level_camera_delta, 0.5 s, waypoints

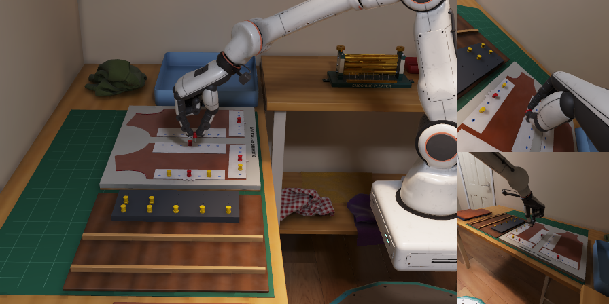R -82 683 1460, -4 99 11, -100 -4 0, 0, tips 22 52 176, 23 79 178, 9 65 89, -14 61 79, -31 59 72. Base. Camera 785, 0 46 89, 100 -1 0

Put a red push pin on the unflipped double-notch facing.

R485512619501500500500t501518494i503482493m500499500r500500500l501500500 B500500500
